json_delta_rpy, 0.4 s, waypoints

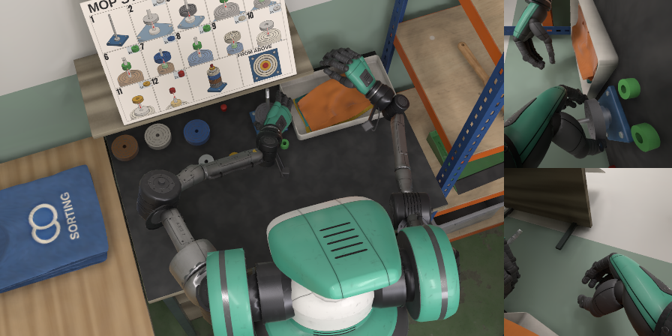R 710 -119 134, 62 71 -34, 27 21 94, 20, tips 15 29 124, 21 64 125, 4 65 125, -12 64 122, -28 67 109. L 629 59 51, 68 38 -63, -52 85 -5, 75, tips 21 -7 124, 22 -90 126, 4 -104 125, -13 -103 122, -28 -102 103. Base. Camera -278 143 1709, 41 -1 -91, -12 -99 -4

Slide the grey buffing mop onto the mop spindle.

{"right": {"position": {"x": 0.2, "y": 0.3, "z": -0.1}, "thumb": {"thumb_x": 0.0, "thumb_y": -0.1, "thumb_z": 0.4}, "index": {"index_x": 0.0, "index_y": 0.2, "index_z": 0.0}, "middle": {"middle_x": 0.0, "middle_y": 0.1, "middle_z": 0.0}, "ring": {"ring_x": 0.0, "ring_y": 0.2, "ring_z": 0.1}, "little": {"little_x": 0.1, "little_y": -0.1, "little_z": 0.0}}, "left": {"position": {"x": 0.3, "y": -0.2, "z": -8.9}, "grip": 0.63, "thumb": {"thumb_x": 0.4, "thumb_y": -12.1, "thumb_z": -1.1}, "index": {"index_x": -0.7, "index_y": 14.8, "index_z": 0.0}, "middle": {"middle_x": 0.0, "middle_y": -0.3, "middle_z": 0.0}, "ring": {"ring_x": -0.1, "ring_y": -0.7, "ring_z": 0.0}, "little": {"little_x": 0.0, "little_y": -0.6, "little_z": -0.3}}, "base": {"forward": -0.1, "left": -0.3, "turn_left": 0.0}}
